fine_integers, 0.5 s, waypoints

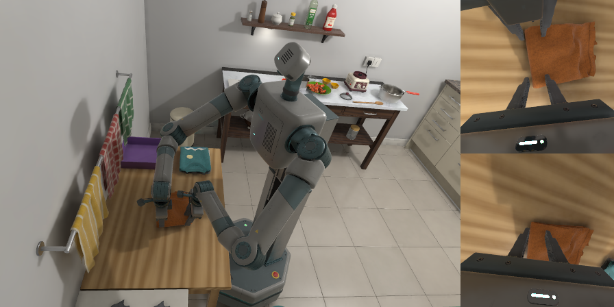R 574 -33 46, -4 -17 -98, -25 -95 18, 42. L 459 2 46, 15 -22 -96, -25 -95 17, 42. Base. Camera 811 823 1238, -41 -64 -65, -89 43 13
57420,-3254,4602,29400,-3781,-331,4235,45915,240,4558,29101,-3558,2666,4207,0,0,0

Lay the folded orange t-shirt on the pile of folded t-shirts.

57618,-2799,2604,29455,-3920,-343,4235,45932,373,2747,29041,-3539,2653,4207,-13,-4,1
